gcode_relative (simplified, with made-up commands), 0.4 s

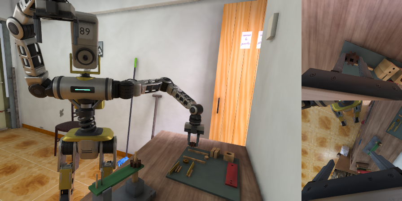R 340 -25 1410, 0 0 -100, 0 100 0, 110. L 130 626 909, 0 0 -100, 48 88 0, 37. Base. Camera 989 213 1311, -97 16 -17, 16 99 5

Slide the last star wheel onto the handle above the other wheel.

T2 G91 G1 X64.9 Y-57.9 Z34.9 A0.3 B-0.1 C-3.4 S27.4
